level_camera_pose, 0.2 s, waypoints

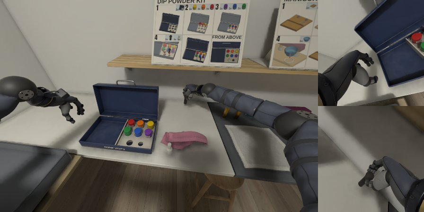R 191 402 660, -10 91 39, -24 -41 88, 24, tips 15 27 125, 24 66 125, 6 66 125, -10 40 60, -21 40 55. L -383 344 387, 0 100 0, -2 0 -100, 41, tips 15 -19 125, 24 -75 126, 7 -75 126, -10 -40 66, -22 -39 60. Base. Head -4 36. Camera 495, 0 59 81, 100 0 0
R548601415490591539476459588024t500500500i500500500m500500500r500500500l500500500 L404586347500600500498500400041t500500500i500500500m500500500r500500500l500500500 B500500500 E500500

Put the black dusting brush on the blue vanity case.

R541596405489591539475459588009t502513497i499495499m500496499r500500498l500500499 Lt500501500i500499500
